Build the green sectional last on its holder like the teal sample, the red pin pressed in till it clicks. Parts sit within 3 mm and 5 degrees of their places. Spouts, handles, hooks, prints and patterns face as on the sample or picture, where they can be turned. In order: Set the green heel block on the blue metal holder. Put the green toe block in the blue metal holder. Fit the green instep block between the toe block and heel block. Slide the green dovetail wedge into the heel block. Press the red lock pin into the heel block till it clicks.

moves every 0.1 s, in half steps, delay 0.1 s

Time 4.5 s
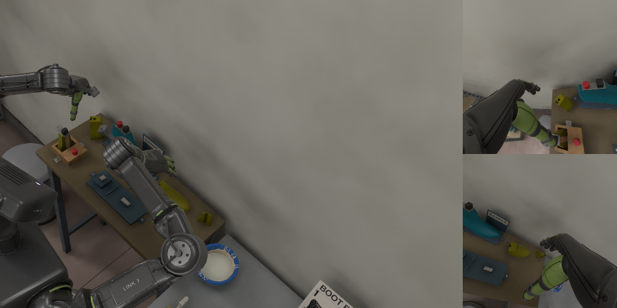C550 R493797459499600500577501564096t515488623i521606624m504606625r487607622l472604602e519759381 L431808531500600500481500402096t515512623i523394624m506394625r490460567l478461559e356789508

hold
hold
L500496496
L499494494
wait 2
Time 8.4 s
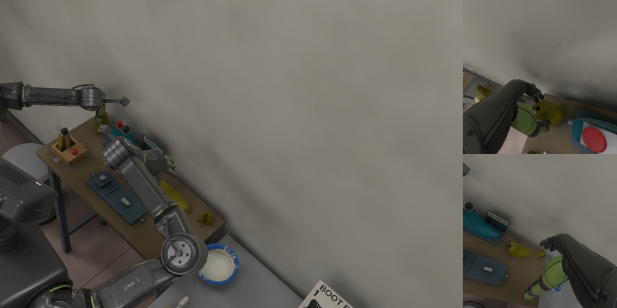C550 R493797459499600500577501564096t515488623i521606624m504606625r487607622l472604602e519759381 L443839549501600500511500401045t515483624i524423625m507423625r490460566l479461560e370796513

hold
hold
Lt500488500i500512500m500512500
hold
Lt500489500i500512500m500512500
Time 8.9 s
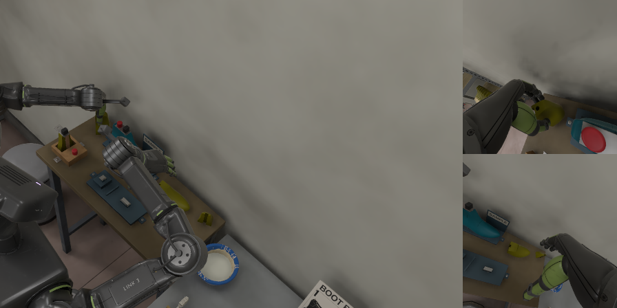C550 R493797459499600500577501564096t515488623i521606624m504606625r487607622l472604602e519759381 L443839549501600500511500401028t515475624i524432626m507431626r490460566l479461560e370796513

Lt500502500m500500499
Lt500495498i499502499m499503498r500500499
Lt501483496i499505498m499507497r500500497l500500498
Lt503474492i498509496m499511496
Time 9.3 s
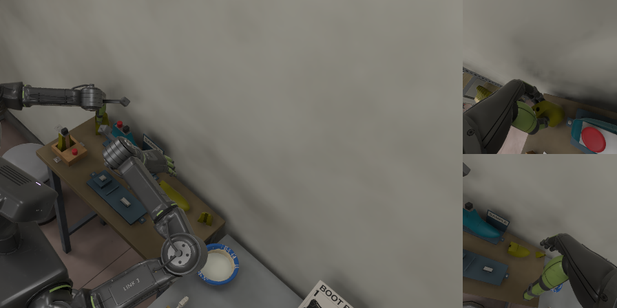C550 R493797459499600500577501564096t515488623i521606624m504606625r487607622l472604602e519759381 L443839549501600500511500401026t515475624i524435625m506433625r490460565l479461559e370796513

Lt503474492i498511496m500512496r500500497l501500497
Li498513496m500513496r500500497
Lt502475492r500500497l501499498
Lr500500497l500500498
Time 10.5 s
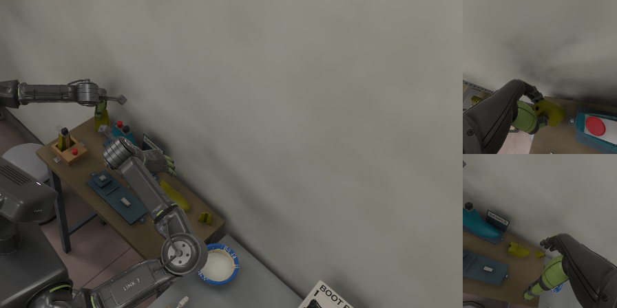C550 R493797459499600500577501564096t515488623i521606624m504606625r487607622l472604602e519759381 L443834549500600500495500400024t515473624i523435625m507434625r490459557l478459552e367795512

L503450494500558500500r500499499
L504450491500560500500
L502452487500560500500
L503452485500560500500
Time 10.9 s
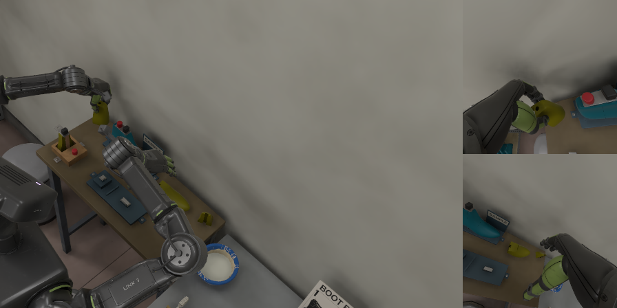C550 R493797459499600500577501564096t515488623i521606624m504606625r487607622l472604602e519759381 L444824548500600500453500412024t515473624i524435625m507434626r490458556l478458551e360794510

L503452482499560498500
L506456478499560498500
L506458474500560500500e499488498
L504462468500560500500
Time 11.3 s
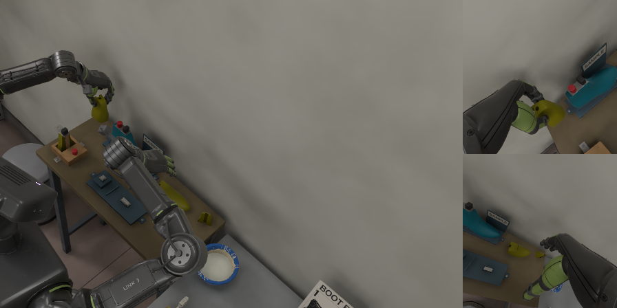C550 R493797459499600500577501564096t515488623i521606624m504606625r487607622l472604602e519759381 L445814544500600499419500442024t515473624i524435625m507434626r490458556l478458551e357793509

L506466462500560500500
L507472459500560500500
L508478458500560500500
L509484456500560500500
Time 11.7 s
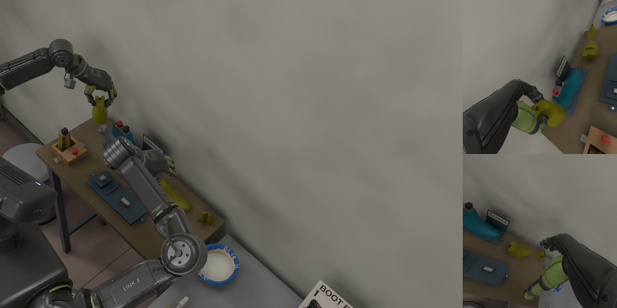C550 R493797459499600500577501564096t515488623i521606624m504606625r487607622l472604602e519759381 L446808536500600499401500484024t515473624i524435625m507434626r490458556l478458551e359791509

L510490453500560500500
L509494451500560500500
L509500451500560500500e525496507
L509502451500560500500e530496508
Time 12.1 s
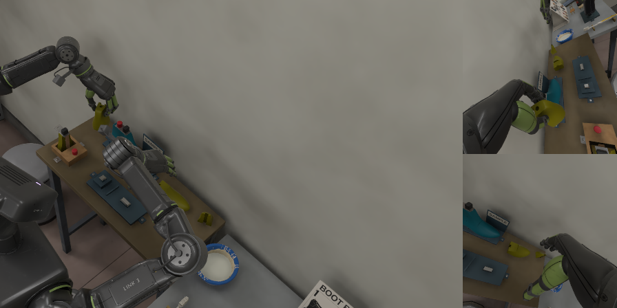C550 R493797459499600500577501564096t515488623i521606624m504606625r487607622l472604602e519759381 L449807524500600500406500535024t515473624i524435625m507434626r490458556l478458551e365791512

L507502452500560500500e532496507
L507506452500560500500
L507508452500560500500
L508508454498560501500
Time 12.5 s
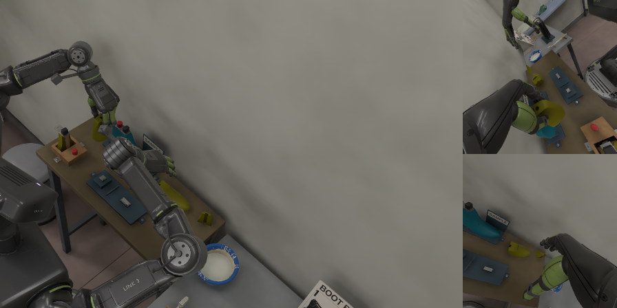C550 R493797459499600500577501564096t515488623i521606624m504606625r487607622l472604602e519759381 L450808516501600500428500569024t515473624i524435625m507434626r490458556l478458551e371790513

L508510454498560501500
L508512454500560500500
L509512456500558500500
L507512457500560500500
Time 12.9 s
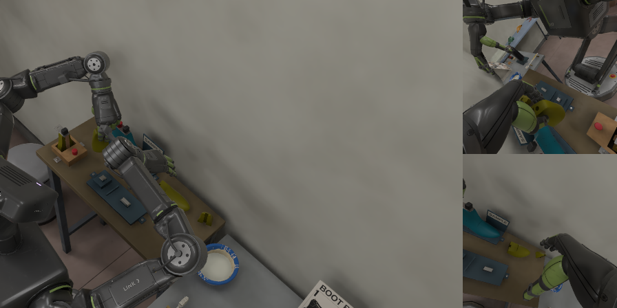C550 R493797459499600500577501564096t515488623i521606624m504606625r487607622l472604602e519759381 L452811506501600500466500594024t515473624i524435625m507434626r490458556l478458551e381791514

L507516457500560500500e551502501
L507518457500560500500e550500499
L507520459500560500500e549502497
L508524461500558500500e541492495
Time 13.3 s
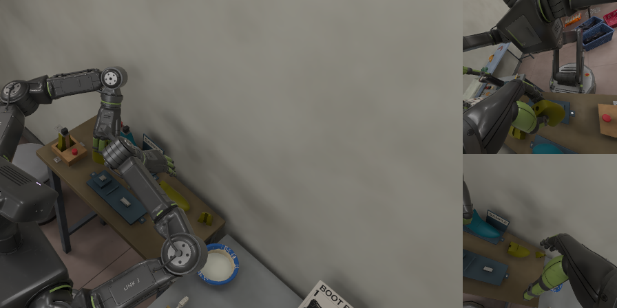C550 R493797459499600500577501564096t515488623i521606624m504606625r487607622l472604602e519759381 L454816496501600500518500598024t515473624i524435625m507434626r490458556l478458551e394792514

L505528465498558501500e540476493
L504526470498556501500e533476493
L504526479500548500500e530478492
L502526487500540500500e524484493
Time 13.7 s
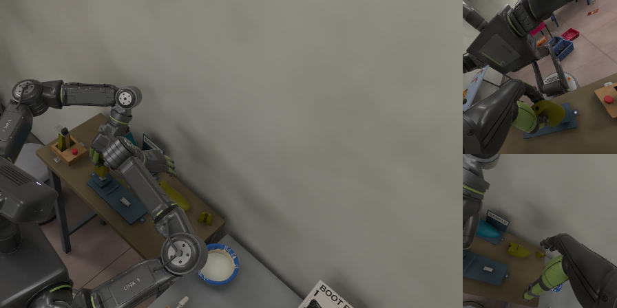C550 R493797459499600500577501564096t515488623i521606624m504606625r487607622l472604602e519758381 L456822490500600499553501585024t515473624i524435625m507434626r490458556l478458551e400789513

L500518493500530500500e518488495
L500512496500520500500e511490496
L499506498502510499500e503494498
hold
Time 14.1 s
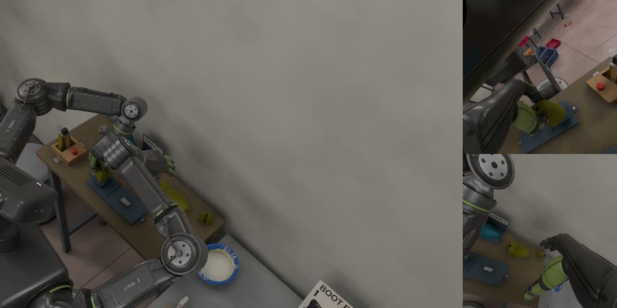C550 R493797459499600500577501564096t515488623i521606624m504606625r487607622l472604602e519759381 L456827489500600499569500572024t515473624i524435625m507434626r490458556l478458551e404786512

L501496497500500500500
hold
hold
hold
L500498496498498501500e497494499
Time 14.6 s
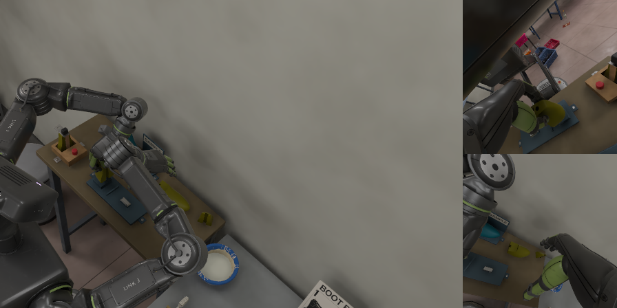C550 R493797459499600500577501564096t515488623i521606624m504606625r487607622l472604602e519759381 L456827489500600499570501572024t515473624i524435625m507434626r490458556l478458551e404786512

L500500496496498500500e497492499
L501500497496498500500e499490498
L501502497e499490498
L500506496
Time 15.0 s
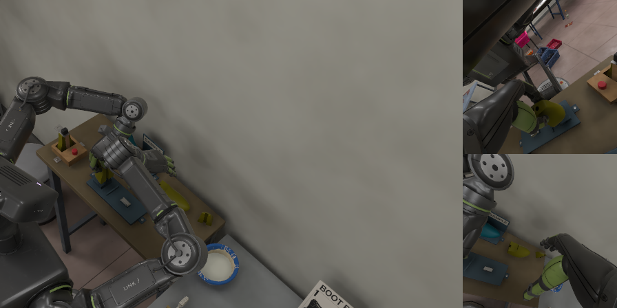C550 R493797459499600500577501564096t515488623i521606624m504606625r487607622l472604602e519759381 L456827489500600496568503573024t515473624i524435625m507434626r490458556l478458551e404784512

L500508496
L501508497
L499506498
L499506498
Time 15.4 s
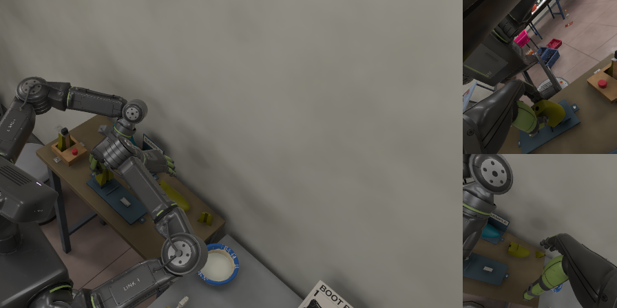C550 R493797459499600500577501564096t515488623i521606624m504606625r487607622l472604602e519759381 L456830489500600496568503573024t515473624i524435625m507434626r490458556l478458551e404785512

L501506497
L501508497
L499508498
L499506498
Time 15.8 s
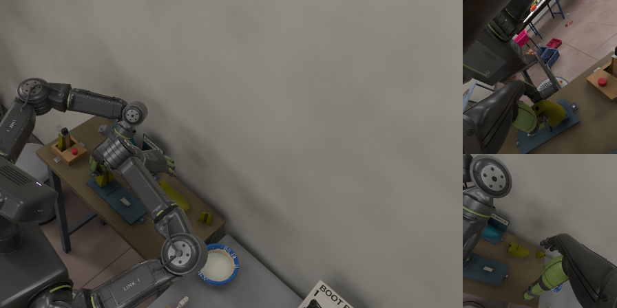C550 R493797459499600500577501564096t515488623i521606624m504606625r487607622l472604602e519759381 L456832489500600496568503573024t515473624i524435625m507434626r490458556l478458551e404785512

L499504498
hold
hold
Rt500505501i500495501m500494500r500494500l500496502 L501500497t501482495i499509497m499510496r500499499
Rt500506501i500494501m500499500 Lt500494499i500503499m500504499r500499500
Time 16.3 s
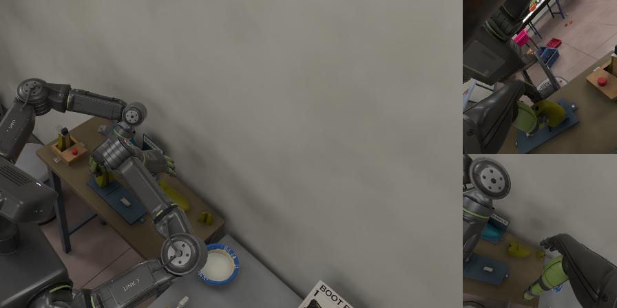C550 R493797459499600500577501564096t515489623i521604625m504605625r487605622l472603603e519759381 L456833489500600496569503573024t515473624i524435625m507434625r490458556l478458551e404786512

Rt500521504i500489503m500493501r500493500l500495503 L501498497t500501500i500499500m500499500r500501500
Rt500506500i500495500m500495500r500495500l500496502 L499496498t500503500i500497500m500497500r500501500
Rr500496500l500499501 L499486498t500504500i500495500m500495500
Rm500496499l500499501 L499474498500498500500t500512500i500487500m500487499r500500503l500501504
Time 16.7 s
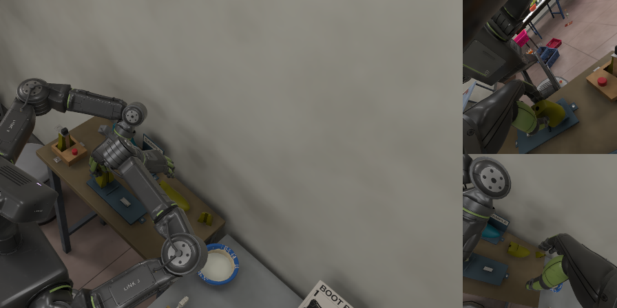C550 R493797459499600500577501564079t515502626i521594626m504598626r488597622l472598606e519759381 L456832489500600496568503573029t515476624i524432625m507431626r490458556l478458551e404786512

Rt500507500i500498500l500499501 L501466497500490500500t500510500i500489500m500490500r500501504l500501503
Rt500499500i500499500m500498500r500499500 L501466497500478500500t500506500i500494500r500501507l501502506
R499498498i500501500 L501468502500462500500t500501500m499499500l500500503e476486502
Ri500501500 L500472504500448500500r500500504l500500503e465486504
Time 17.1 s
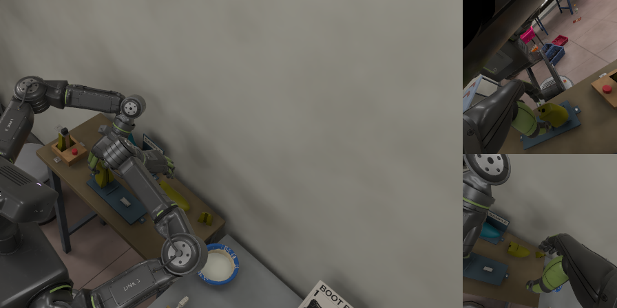C550 R493797459499600500577501564078t515501625i521594626m504595625r488596622l472597606e519759381 L456826489500600496559503581050t515486624i524421625m507420626r490460562l479460556e403784512

L501474506503442501500l500500502e456490504
L502474508503442501500r500500502e458492503
L503474510500444500500e455494502
R501500497 L503474510500442500500l501500501e457494501
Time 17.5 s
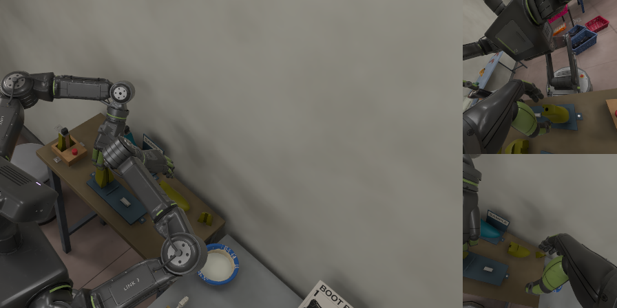C550 R493797459499600500577501564081t515499624i521595626m504595625r488596622l472597606e519759381 L457820491501600497519502598050t515486624i524421625m506420625r490460565l478460559e394781513

R503508501500498500500 L503476510501442502500e456494500
R507518508500496500500 L504476511501442502500l500501501e455494498
R515530514500494500500 L505476513502442499500e457492497
R521540520499492498500 L505476513502442499500
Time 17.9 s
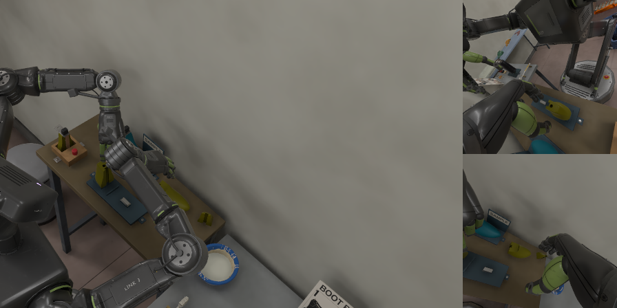C550 R494800461499600499575501566082t515499624i521595626m504595625r488596622l472597606e520760382 L458815494501600498475502597050t515486624i524421625m506420625r490460566l479461560e384780513

R525552527499488498500 L504476511501444502500
R529562534499486498500 L505476513501444502500
R532566537501486497500 L505478513500444500500
R531568535501486497500 L503478514500442500500
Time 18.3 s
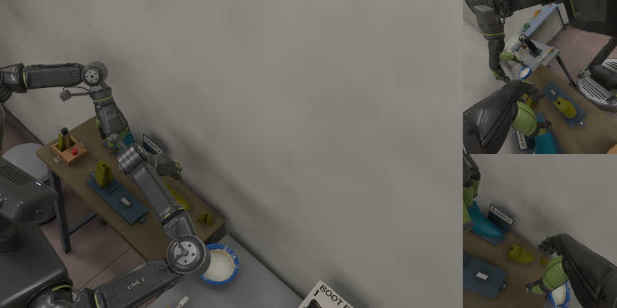C550 R501815469501600498568501574082t515499624i521595626m504595625r488596622l472597606e523770385 L459810498501600498432502573050t515486624i524421625m506420625r490460566l478461560e373779511

R531566535499486498500 L504478516501442502500e466488489
R530566536499486498500 L504480516501442502500
R528564533501486497500 L506488515500446500500
R526560529501488497500 L506498515500450500500
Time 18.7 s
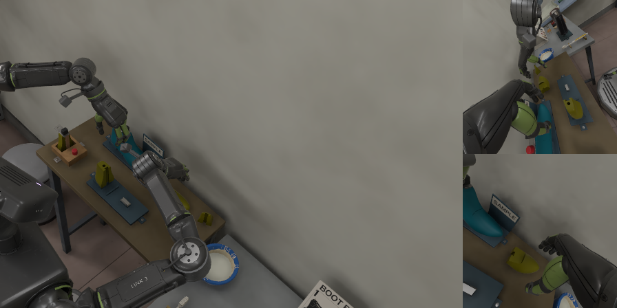C550 R507830477503600497559500581082t515499624i521595626m504595625r488596622l472597606e525779388 L460806502501600499407502538050t515486624i524421625m506420625r490460566l478461560e367777509

R522550522501490497500 L503508510500458500500
R515542514502490499500 L501510502500466500500
R507530508 L499508498500476500500
R503518501500498500500 L499504498501484502500
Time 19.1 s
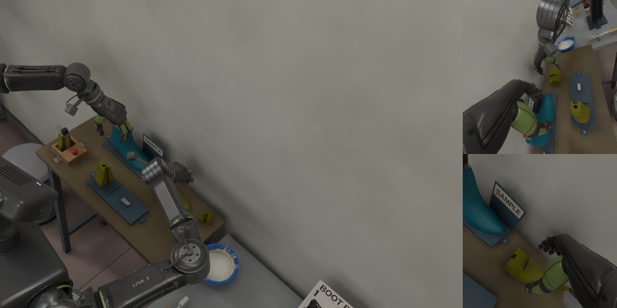C550 R511840481504600497554500584082t515499624i521595626m504595625r488596622l472597606e525784389 L461808504501600498401501514050t515486624i524421625m506420625r490460566l478461560e364778509

R499506498
L500498496502498499500
R501498497
R501498497
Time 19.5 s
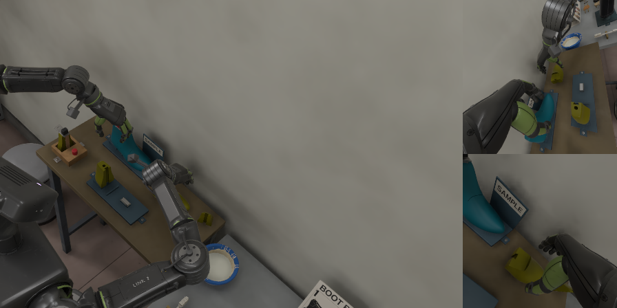C550 R511841481504600497553500585082t515499624i521595626m504595625r488596622l472597606e525786390 L461809504501600499400501508050t515486624i524421625m506420625r490460566l478461560e364778509

hold
hold
hold
R500496496
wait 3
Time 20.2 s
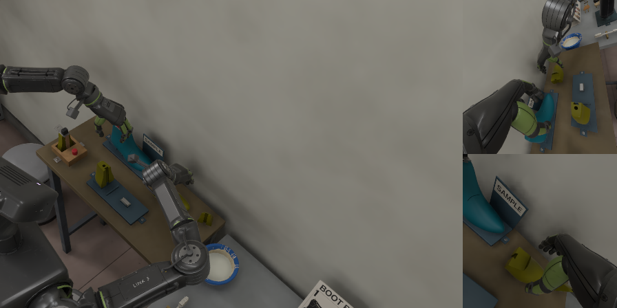C550 R511841481504600497553500585082t515499624i521595626m504595625r488596622l472597606e525786389 L461809504501600499400501508050t515486624i524421625m506420625r490460566l478461560e363778509

R501508497500498500500
R501520497
R501536497502498499500
R499544498
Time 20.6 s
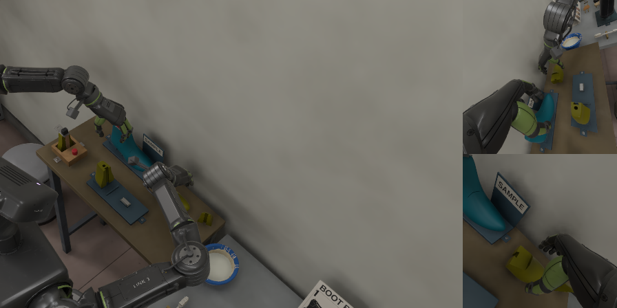C550 R511845481504600497553500585082t515499624i521595626m504595625r488596622l472597606e526787389 L461809504501600499400501508050t515486624i524421625m506420625r490460566l478461560e363778509

R501542497
R499536498
R501528497
R499516498
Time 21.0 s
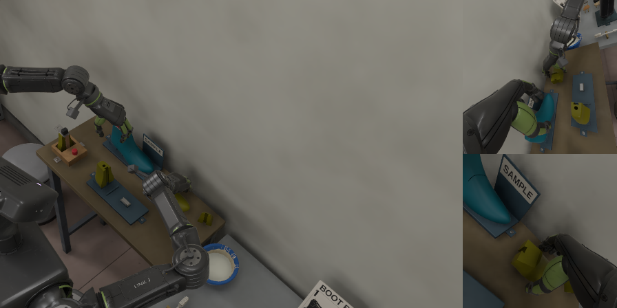C550 R511854481504600498552500585082t515499624i521595626m504595625r488596622l472597606e526792390 L461809504501600499400501508050t515486624i524421625m506420625r490460566l478461560e363778509

R499506498
hold
hold
Rt500512500i500489500m500488500r500488500l501492503
hold
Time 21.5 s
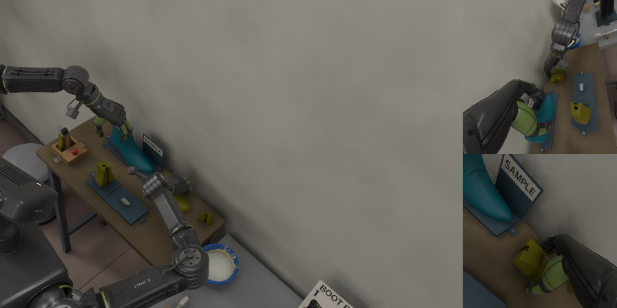C550 R511855481504600498552500585077t515500624i521593626m504592625r488592622l472595607e526794390 L461809504501600499400501508050t515486624i524421625m506420625r490460566l478461560e363778509

Rt500512500i500490500m500488500r500488500l500491502
Rt501500500i500497500m499500500r500495500l500494500
Rt500499500i500496500m500501500r500497500l500496500
Rl500497500
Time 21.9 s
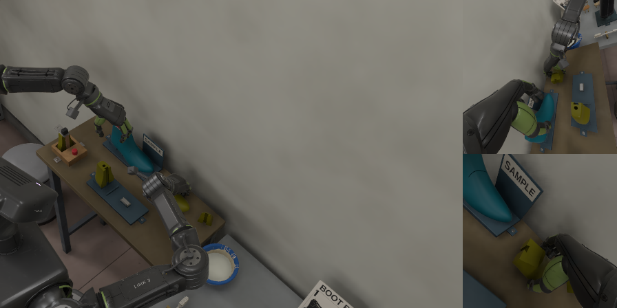C550 R511855481504600498552499585066t515504624i521585626m504586625r488581622l473584609e526794390 L461809504501600499400501508050t515486624i524421625m506420625r490460566l478461560e363778509

Ri500496500
Rt500509500i500497500m500498500
Rt502527498i500488499m500493499
Rt503543492i499479497m500488498r500495499
Rt504546489i499476496m500487498r500493499
Rt504547487i499473495m501485497l500498500
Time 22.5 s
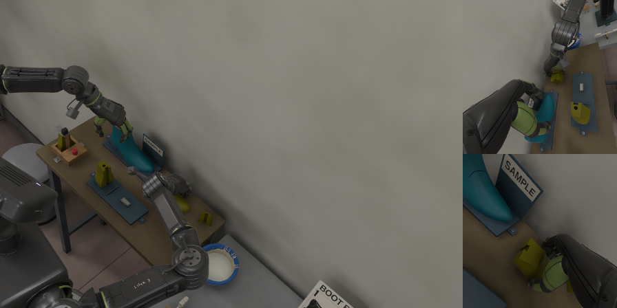C550 R511855481504600498552500585061t515508624i521584625m504585625r487581621l472582609e526794390 L460809504501600499400501508050t515486624i524421625m506420625r490460566l478461560e363778509

Ri500473495m501485497r501493499l500497500
hold
Rt502543489i500474496
R501494497t501537492i499479497m500487498r500494500
R498480497t500532494i499481498m500489498r500495500
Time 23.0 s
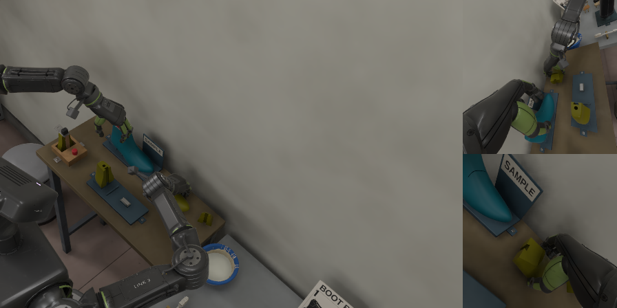C550 R511855481504600498552500585061t516509625i521584626m504584625r488580621l472580609e526794390 L461809504501600499400501508050t515486624i524421625m506420625r490460566l478461560e363778509

R488466495500502500500t500528495i499484498m500490498
R471458494501504497500t499525497i500485499m501491499
R447460489501506497500t499524497m501492499
R427470484500506500500t499527496i500484498m501491498
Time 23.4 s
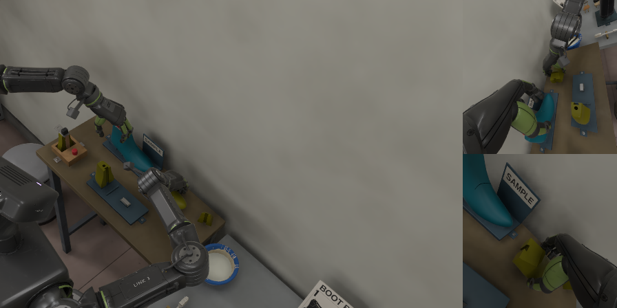C550 R505848480505600497555499584062t515507624i521584626m504584625r487580622l472580609e525789392 L461809504501600499400501508050t515486624i524421625m506420625r490460566l478461560e363778509

R414478482500508500500t500535494i500481497m500490498
R411480482500508500500t502543490i499477496m500487498r501494499
R415482484500508500500t502546489i499475496
R418486482498508501500
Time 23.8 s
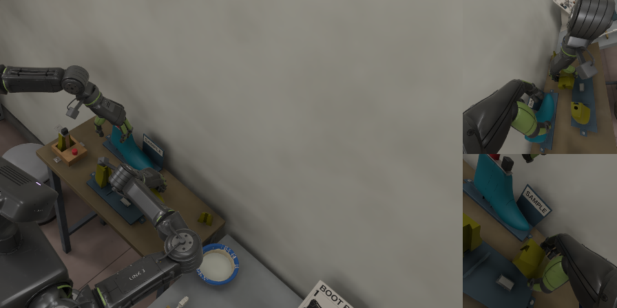C550 R488844477505600498559499581061t515508624i521583625m504584625r488580622l472580609e521786397 L461809504501600499400501508050t515486624i524421625m506420625r490460566l478461560e363778509

R429492485500506500500t502544489i500476496
R445502488500504500500t501542490i500477496
R466512492500504500500t501538492i499479497m501489498
R485518495t500535494i499481498m501490498r500495499
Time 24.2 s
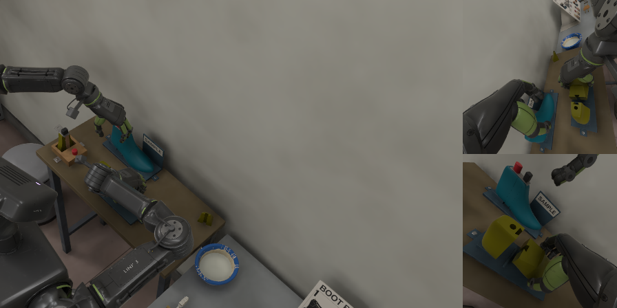C550 R474845474505600497562499578061t515508625i522583625m504584626r488580622l472580609e514784405 L460809504501600499400501508050t515486624i524421625m506420625r490460566l478461560e364778509

R496512498t500532495i499483498
Rt500530495i499484498m500491498r500496499
R501498497t500529495
Ri500484498
Rt500535493i500480497m501489498
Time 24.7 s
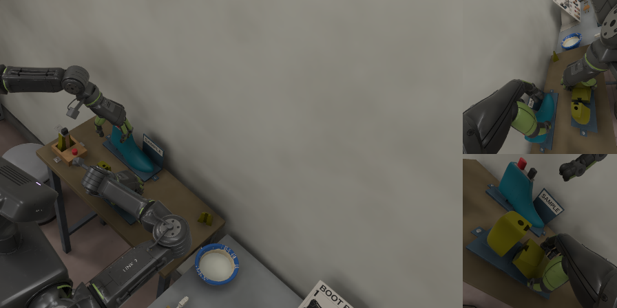C550 R473847474505600497563499578061t515508624i521584625m504584625r487580621l472580609e513786406 L461809504501600499400501508050t515486624i524421625m506420625r490460566l478461560e364778509

R500498500501500502500t501539492i500479497m501488498r501495500
R500500500502502503500
R502502499502502503500
R501506497t501538492m500489498
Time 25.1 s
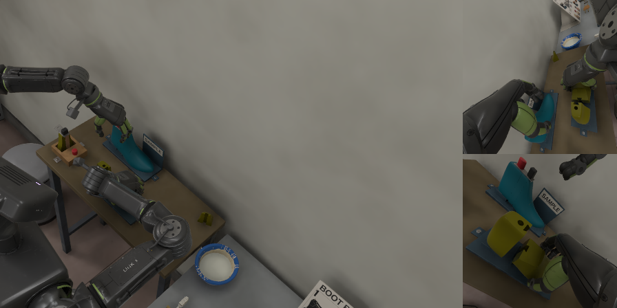C550 R473848474503600498564500577061t515508624i522583625m504584625r488580622l472580609e514787406 L461809504501600499400501508050t515486624i524421625m506420625r490460566l478461560e364778509

R501508497
R499508498t501537493i499480497
R499506498
R499506498t501536493i499481497
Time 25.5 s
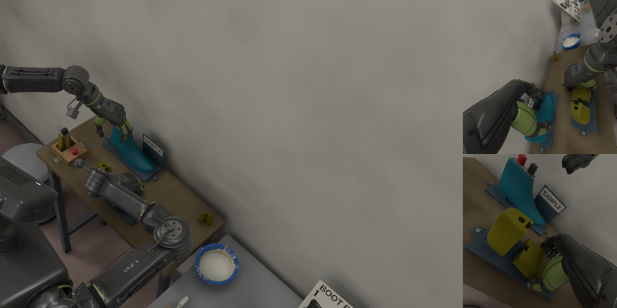C550 R473850474503600498564500577061t515508624i521583625m504584625r488580622l472580609e514788406 L461809504501600499400501508050t515486624i524421625m506420625r490460566l478461560e364778509

R502508499t501535493m500490498
R501508497t501535494
R501504497i499482498
Rt501534494
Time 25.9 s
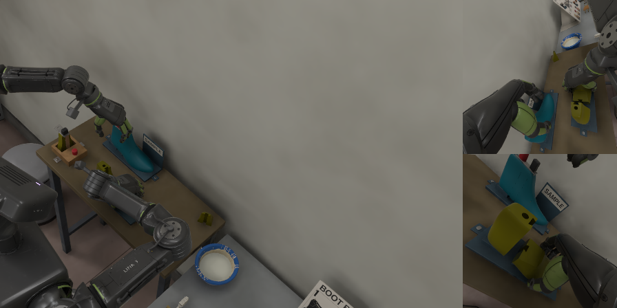C550 R473852474503600498564500577061t515507624i521583625m504584625r488580622l472580609e513789406 L461809504501600499400501508050t515486624i524421625m506420625r490460566l478461560e364778509

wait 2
Rt500518499i500491500m500495500r500498500 Lt500501500i500499500
Rt500501500i501500500m500499500r500500501
Rt500498500i500502500m500502500r500502500l500502500
R499498498t500497500i500504500m500504500r500504500l500505500
R499488498t500491500i499510500m500511500r500514499l500513499
R502476496t500489500i500512500m500512500r500516500l500514497
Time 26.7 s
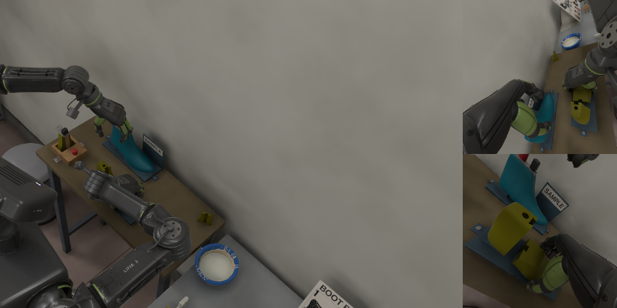C550 R473852474503600498564500577069t515503624i521587626m504587625r488584622l472584609e513789406 L461809504501600499400501508051t515487624i524420625m506420625r490460566l478461560e364778509

R509462488501502502500t500493500i500508500m500508500 L499498498
R519450477501504502500t500499500l500505498 L501498497
R538448462500504500500t500502500 L511500491
R552450450500504500500 L524504486501502502500e520484502
